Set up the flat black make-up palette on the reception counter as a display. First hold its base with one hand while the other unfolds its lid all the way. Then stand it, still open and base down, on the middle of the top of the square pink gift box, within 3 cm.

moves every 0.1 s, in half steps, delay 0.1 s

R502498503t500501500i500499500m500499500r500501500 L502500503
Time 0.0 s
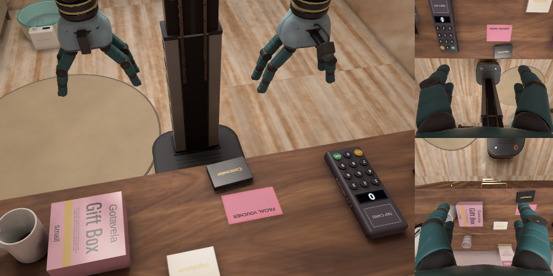C549 R452610381500600500598500521112t519434631i519566631m481566631r481434631e400567436 L542611384500600500402500480111t519566631i519434631m481434631r481566631e577567452

R511506503500492500500t500511500i500489500m500489500r500511500 L504504511497500506500
R527518503500480500500t500507502i500489503m500489503r500511503 L510510524491500517500
R555540503500460500500t500504500i500496500m500496500r500504500 L518522547483500535500
R583558503500442500500t500503499i500498499m500498499r500502499 L526532568476500551500
R601572503498428501500t500501498 L532540586471502566500
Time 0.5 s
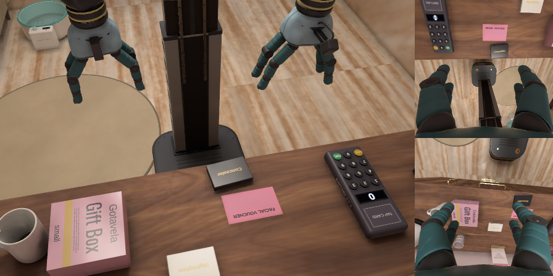C549 R457614381500600501594499534099t519442632i519557633m481557633r481443633e402568435 L543613388489599494403488480111t519566631i519434631m481434631r481566631e586569455

R608580502498422501500t500503499i500498499m500498499r500502499 L534544594470502571500
R608582502499420498500t500507501i500490501m500490501r500510501 L531546597469500574500
R607584500499418498500t500518501i500474501m500474501r500526501 L529546597469500574500
R607584500499418498500t500499500i500501500m500501500r500499500 L526546596467502575500
R607584500499418498500 L525546594466502573500
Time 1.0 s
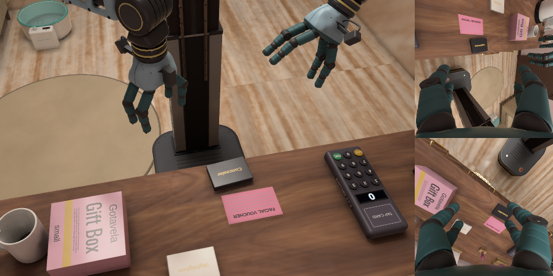C549 R480631381499600501561500579072t519454632i519543633m481543633r481457633e416573426 L549622406443578473421439489111t519566631i519434631m481434631r481566631e616585483

R607582500499418498500t500490499i500513498m500513498r500487498 L525542583471500566500
R607582500499418498500 L522536566477498553500
R607584500498420497500 L515524542485498534500
R604586500496420498500 L508512521492500518500
R595588500496426498500 L501504509
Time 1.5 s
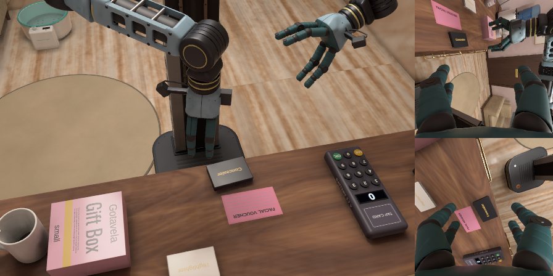C549 R502648381499600501507499600093t519445631i519554631m481554631r481446631e436582420 L553629420419545462450413503111t519566631i519434631m481434631r481566631e623593511

R581590499497436499500
R557594502497454499500
R532598502 L497498502500500500500
R511592503 L497498502
R501578502
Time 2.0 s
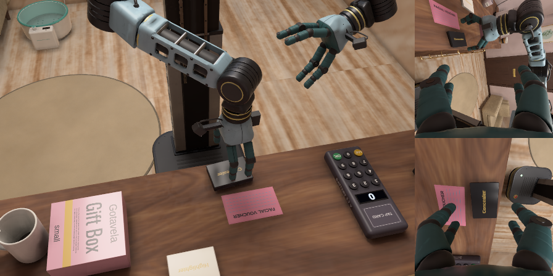C549 R517668380499600501470499595094t519445631i519555631m481555631r481445631e454594421 L553629420418543462452412504111t519566631i519434631m481434631r481566631e623593513

R496552500
R497526502499500498500
hold
R497502502
hold
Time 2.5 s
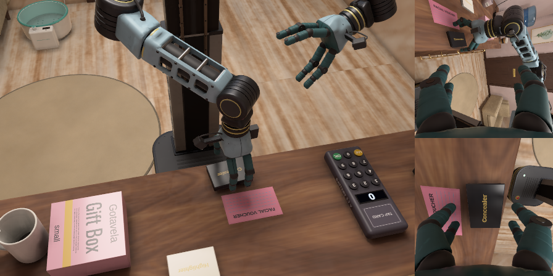C549 R517677380500600500470500595094t519445631i519555631m481555631r481445631e456600423 L553629420418543462452412504111t519566631i519434631m481434631r481566631e623593513

hold
hold
hold
R497496502 L495498503
R495496503
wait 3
R498500504 L498498504
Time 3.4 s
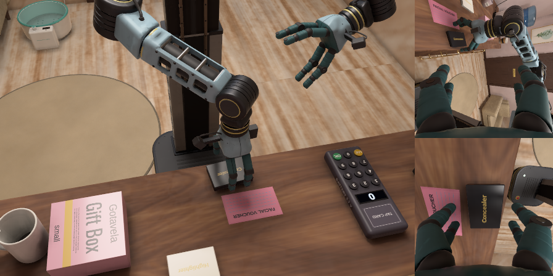C549 R516677380500600500470500595094t519445631i519555631m481555631r481445631e456600422 L552629421418543462452412504111t519566631i519434631m481434631r481566631e623593513

R496508505
R494520506
R492532507
R492540507500498500500
R494536506
R496526505
